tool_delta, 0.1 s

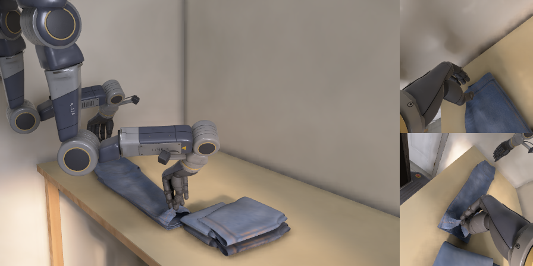R -64 485 1130, 0 100 -1, -61 1 80, 0, tips 15 39 124, 22 50 126, 6 49 125, -13 47 122, -27 49 109. L -351 450 1623, 0 100 0, 60 0 -80, 29, tips 15 -25 125, 21 -69 125, 4 -68 126, -13 -69 122, -28 -71 109. Base. Camera 533, 0 24 97, 100 -1 0

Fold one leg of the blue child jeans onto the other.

R499492514499500500501t504533483i496480490m500492496r500501500l499500500 L500500500t500500500i500500500m500500500r500500500l500500500 B500500500
